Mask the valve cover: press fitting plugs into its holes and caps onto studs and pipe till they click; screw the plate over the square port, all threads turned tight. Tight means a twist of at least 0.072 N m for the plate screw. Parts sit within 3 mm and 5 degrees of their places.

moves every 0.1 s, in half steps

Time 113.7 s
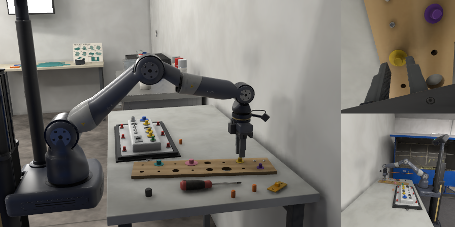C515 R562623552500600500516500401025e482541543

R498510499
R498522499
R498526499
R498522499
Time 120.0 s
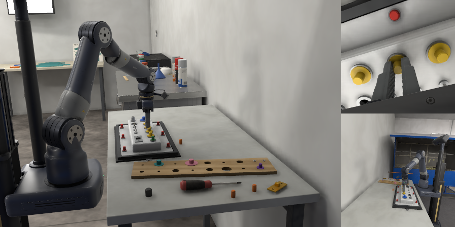C515 R472619631500600500516500401013e432513573

R501498498500500500500
R500498500
R501496498
R499486497
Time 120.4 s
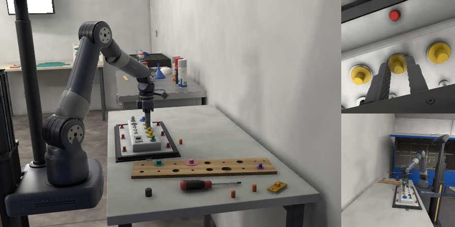C515 R472618631500600500516500401026e432513573

R503472495
R525466476
R548468455
R568484437
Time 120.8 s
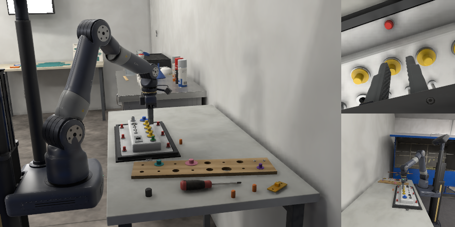C515 R477612626500600500516500401026e433511569

R577498428
R584506423501500498500
R583506424
R581506424
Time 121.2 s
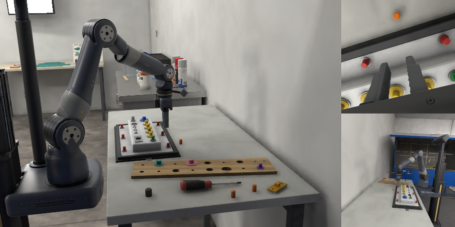C515 R495613611501600501516501401026e439511563

R581506424
R583506424499500497500
R584506423
R583506424
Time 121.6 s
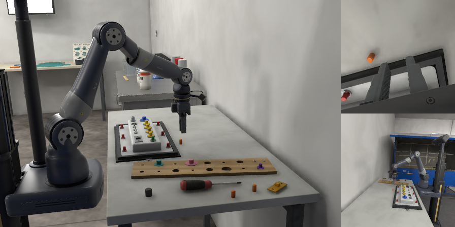C515 R511614597502600500516500401026e448514558

R581506424501500498500
R581506424
R581506424499500497500
R582506426499500497500
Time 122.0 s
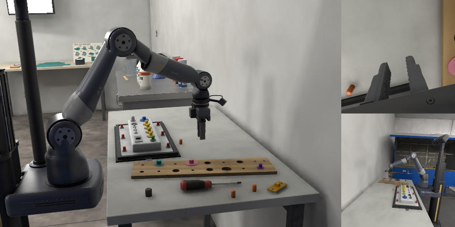C515 R531616579502600501516500401026e459519553

R583506424
R580506425501500498500
R583506424
R583506424500500496500
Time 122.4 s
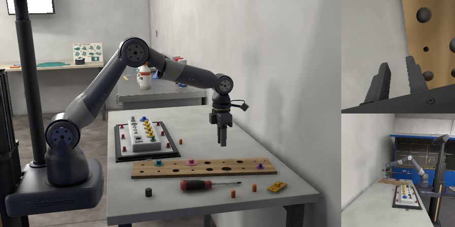C515 R549617562503600501516501401026e471528547

R580506425
R581506424
R580508425
R576510430
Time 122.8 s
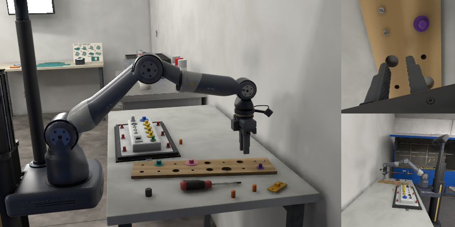C515 R567619546504600501516500401026e483542540

R564512440
R542518458500500496500
R520518481
R507508495
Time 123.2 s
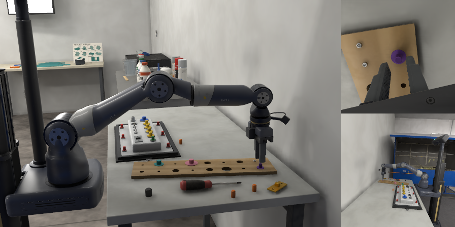C515 R577622537505600501516500401026e490555536

R501504498500500500500
R498500499
hold
hold
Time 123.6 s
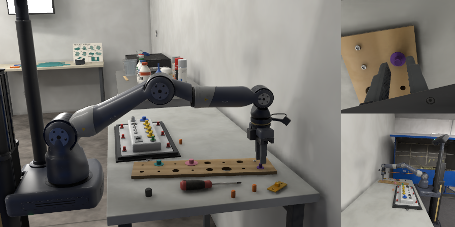C515 R578623537505600501516500401026e491556535

R497508501
R497518501
R497522501
R497520501
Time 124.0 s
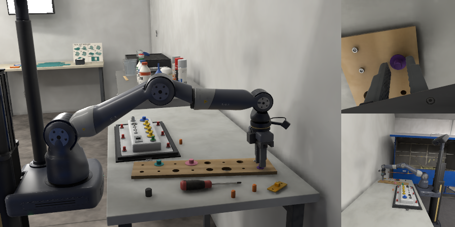C515 R578627537505600501516500401026e491557536

R498512499
hold
hold
R497498501500500500474
hold
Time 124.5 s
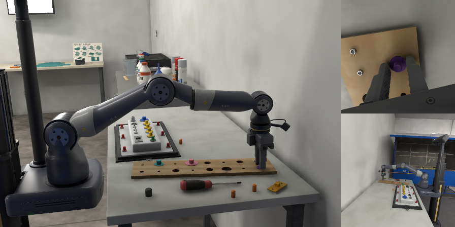C515 R577628537505600501516500401025e491557536

hold
hold
hold
hold
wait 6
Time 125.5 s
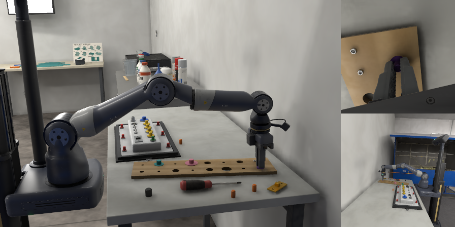C515 R577628537505600501516500401010e491557536

R497486501
R495472502
R483454512
R466446528
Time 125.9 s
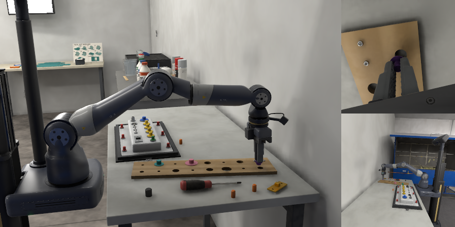C515 R575622539505600501516500401010e489553536

R445454549
R428472563
R421484568
R420488570
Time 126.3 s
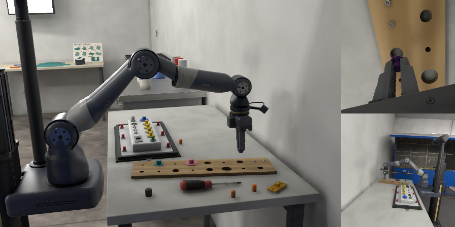C515 R560616553506600501516500401010e478536542

R419490572
R419492572
R420492570
R420490570
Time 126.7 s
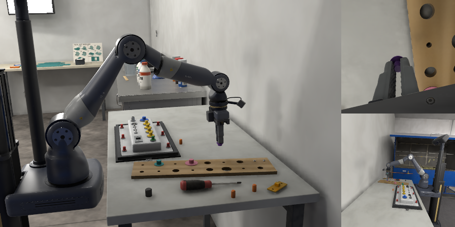C515 R543615568505600501516500401010e466524548

R419490572
R420490570
R420490570
R420490570
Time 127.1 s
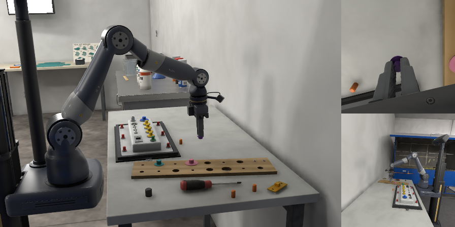C515 R526613584506600501516500401010e455517554

R420490570
R420490570
R421492568500500500500
R420492570
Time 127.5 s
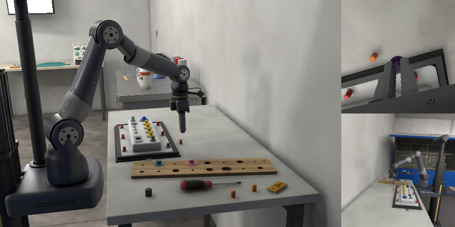C515 R508611599506600501516500401010e445512558

R420490570
R420490570
R420490570
R421492568
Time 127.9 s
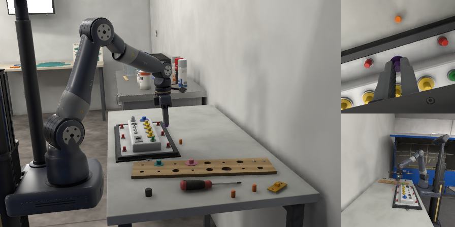C515 R491610615506600501516500401010e436510562

R422492569
R422490569
R421490571
R422492569
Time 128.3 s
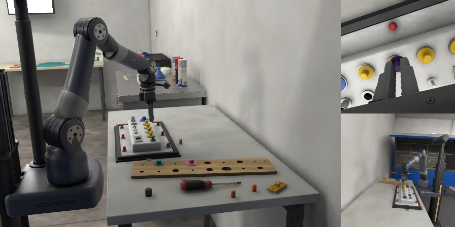C515 R474608631506600501516500401010e430510567

R421492568499500502500
R421492568
R428496563
R438502555
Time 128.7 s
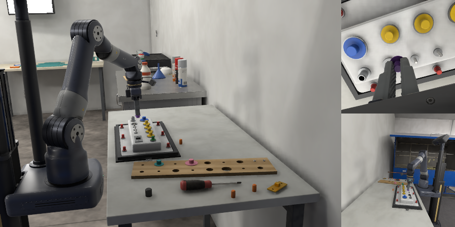C515 R459607644505600500516500401010e425511574

R459510536
R480516515
R494510504
hold
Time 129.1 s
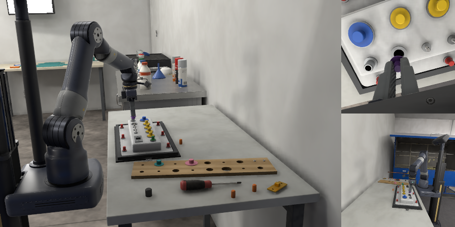C515 R453609649505600501516500401010e423513578

hold
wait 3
R504500497
hold
hold
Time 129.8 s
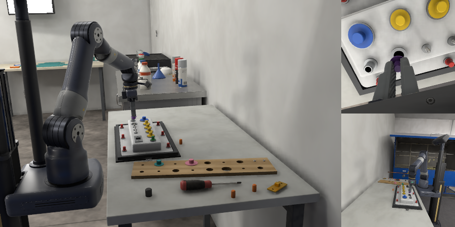C515 R454610649505600501516500401010e424513578

hold
R499510497
R500522496
R500530496
R502530496
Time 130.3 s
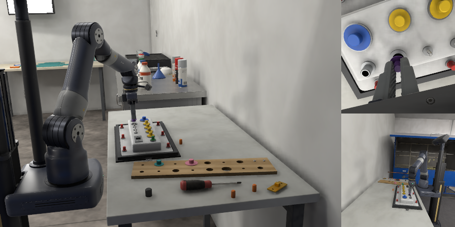C515 R454614648505600501516500401010e424514579

R501530498
R499528497
R499526497
R499532497
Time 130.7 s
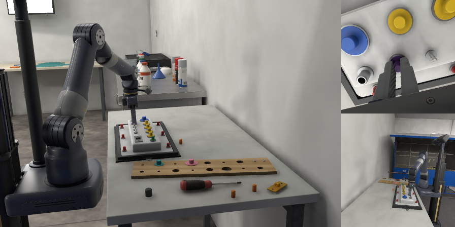C515 R454618649505600501516501401010e425515581

R499532497
R499528497
hold
hold
R499512497
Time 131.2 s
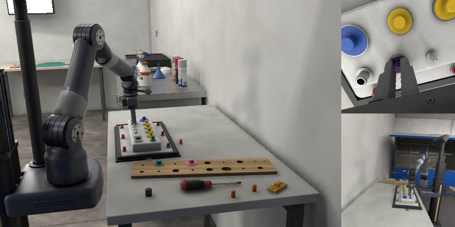C515 R454618648506600501516501401010e425515581

R499500497499500502514
R499498497
hold
hold
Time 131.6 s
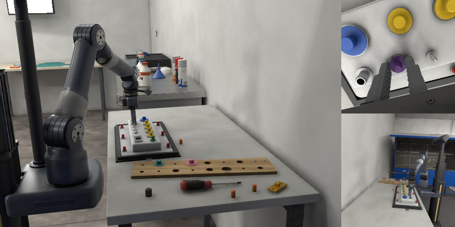C515 R454618648505600501516500401024e425515581

R501494498
R501484498
R504474495
R526468479
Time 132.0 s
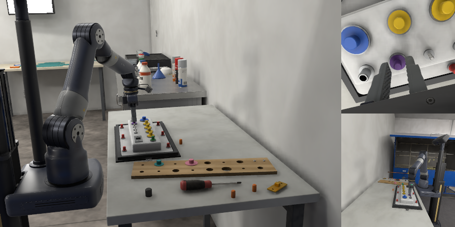C515 R455615648505600501516500401024e425514580

R551468463
R572482448499500502500
R585496439499500502504
R588506436499500502500
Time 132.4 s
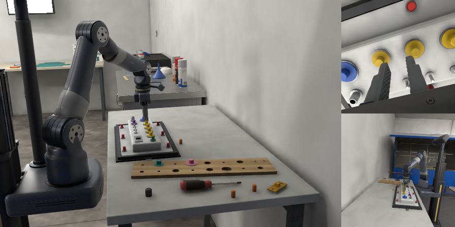C515 R471612637504600501516500401028e429512574

R590510437499500502500
R590516437499500502500
R588518438499500502500
R588522438499502502500
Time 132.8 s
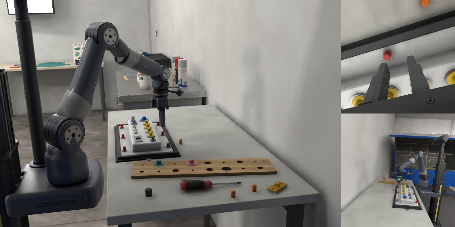C515 R491615623502600500516500401028e439514570

R585522439501502503500
R581526441
R568526451500500500500
R542526467
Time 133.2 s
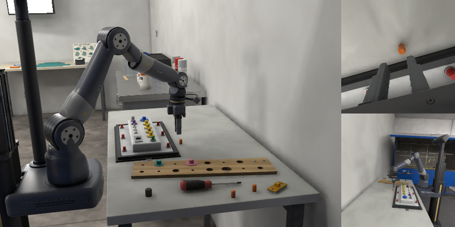C515 R506620613500600501515501401028e449518568

R519524483
R505512494
hold
R498498499
hold
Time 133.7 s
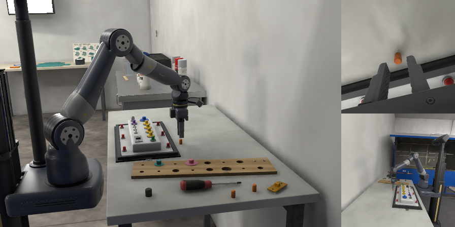C515 R509624611500600500515500401028e452520568

hold
hold
R499512497
R499526497
R498532499
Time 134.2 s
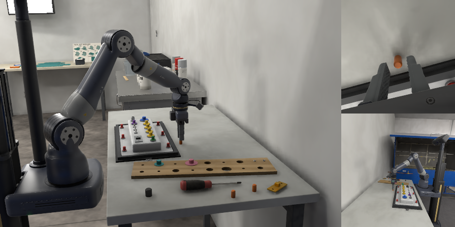C515 R509628611500600500515500401028e453521569

R498526499
R498516499
hold
hold
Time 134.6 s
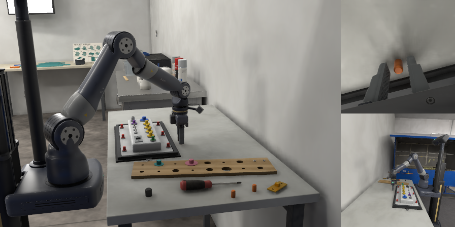C515 R508631612500600500515500401028e454522570

R499498497500500500472
hold
hold
hold
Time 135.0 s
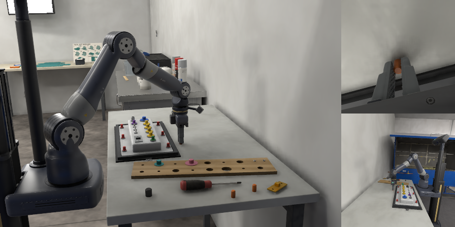C515 R508631611500600500515500401012e454522570

hold
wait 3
R499486497
R496472500
R482452505
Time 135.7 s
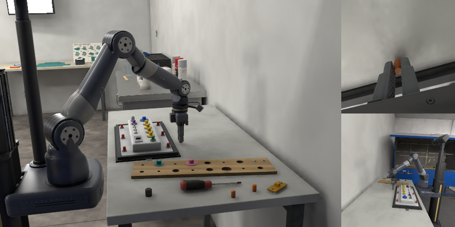C515 R508628611500600500515500401012e453521570

R464442514
R441444525
R423454536
R409462541
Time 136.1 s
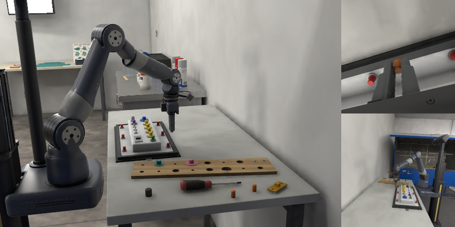C515 R497617617501600500515500401012e443515568

R409470541
R408472540
R408474540
R407474542
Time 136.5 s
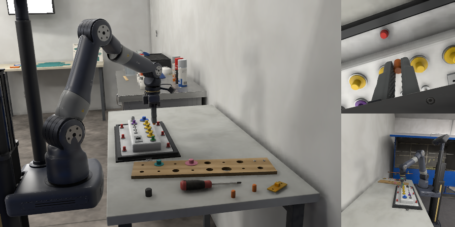C515 R477611626501600500515500401012e432510568

R409476541
R417480538
R426488533
R453502520499498502500
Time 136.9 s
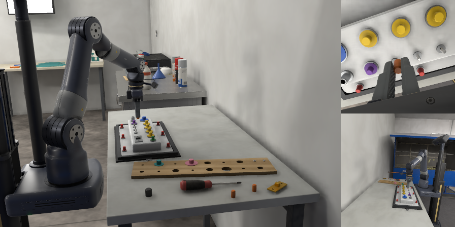C515 R459607635501600500515500401012e424509569

R476512508
R493510501
hold
hold
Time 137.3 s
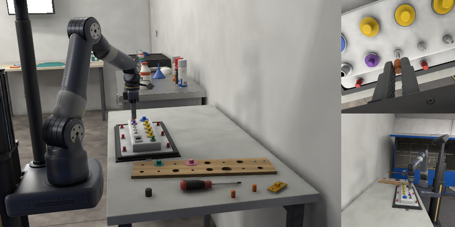C515 R456609636500600500516500401012e424509570

R501510498
R501520498
R501526498
R501524498
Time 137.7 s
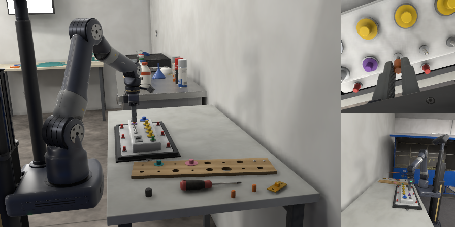C515 R456613636500600500516500401012e424510571

R501526498
R501528498
R499526497
R499522497
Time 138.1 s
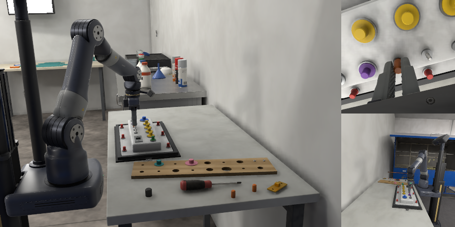C515 R456617636500600500516500401012e425511573

hold
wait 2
R501510498
R501502498500502500511
R501500498
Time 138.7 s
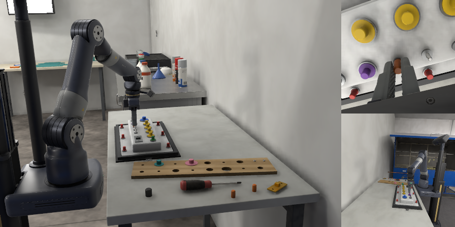C515 R456617636500600500516500401012e425511573

R501500498500500500500
hold
R499494497
R499484497
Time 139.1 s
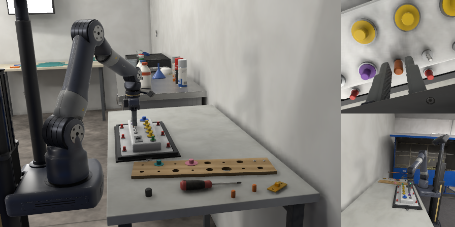C515 R456617636500600500516500401023e425511573

R500472491
R506466465
R512470435
R516482408
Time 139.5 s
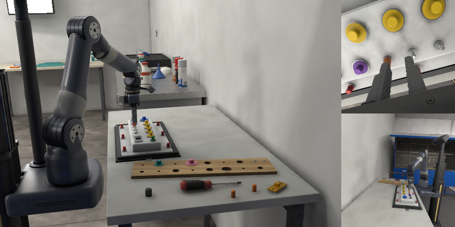C515 R457612631500600500516500401023e423508566

R518496393500500500513
R519506387
R519510387
R519508387
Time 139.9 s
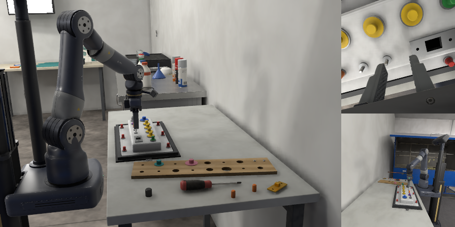C515 R461612609500600500516500401036e420503552

R521508388
R520508390
R519510387
R519508387
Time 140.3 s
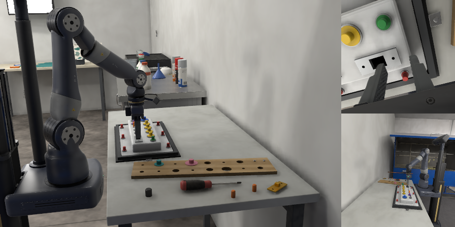C515 R465614585500600500516500401036e415501542

R521508388500500500500
R521508388
R521510388
R521510388
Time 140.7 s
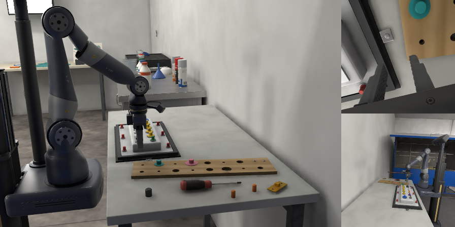C515 R469615561500600501516501401036e411501537

R521510386
R522508389
R522508389
R523510387
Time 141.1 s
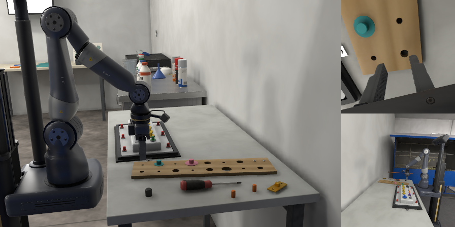C515 R474618534500600501516501401036e414501535

R521510386
R521510386
R522510389498500499500
R522512395
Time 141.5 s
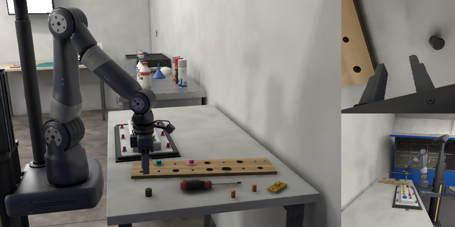C515 R478620513500600501516501401036e422502530

R518516407
R512520437
R508522466
R503514488
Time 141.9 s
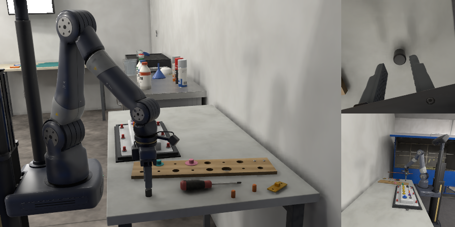C515 R481624496500600500516500401036e430504523

hold
hold
hold
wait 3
R499500502
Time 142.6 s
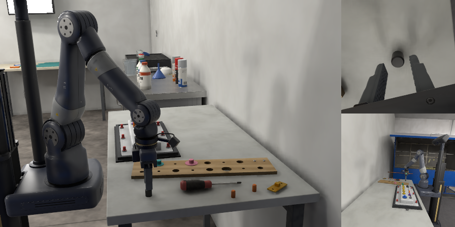C515 R481625496500600500516500401036e430505523

hold
hold
hold
R500510500
R500522500
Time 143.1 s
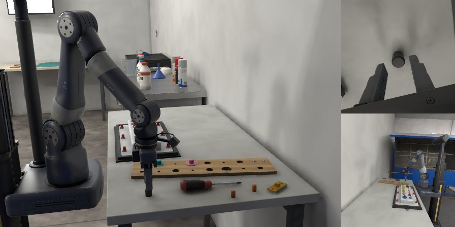C515 R481625496500600500516500401036e431505523

R500528500
R501526498
R501516498
hold
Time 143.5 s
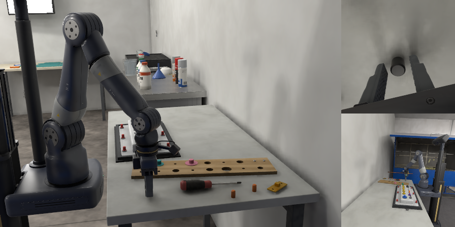C515 R481631496500600500516500401036e435506520

hold
R500498500500500500464
hold
hold
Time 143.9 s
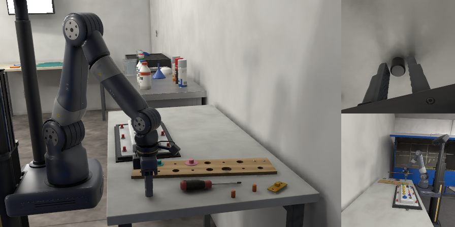C515 R481631496500600500516500401025e435506520

hold
hold
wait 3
R498488499
R498472504
